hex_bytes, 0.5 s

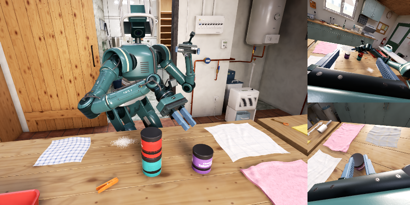R 119 290 521, 57 56 -60, -73 0 -68, 28. L 188 83 988, -17 7 -98, -98 -10 16, 110. Camera 457, 0 37 93, 100 1 0

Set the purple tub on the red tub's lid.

61C7329A180A8057F522A800800800800800800000
